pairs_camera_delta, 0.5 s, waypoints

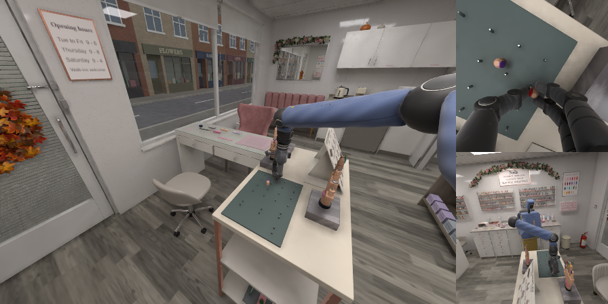R 285 136 883, 0 88 47, 17 -46 87, 8, tips 0 -17 177, 15 15 179, -15 12 179. Camera 1412, 0 -88 -47

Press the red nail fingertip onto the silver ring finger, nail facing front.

position x=-1 y=-8 z=-4 grip=-8 thumb thumb_x=+0 thumb_y=+6 thumb_z=-3 index index_x=+0 index_y=-5 index_z=-3 middle middle_x=+0 middle_y=-3 middle_z=-1
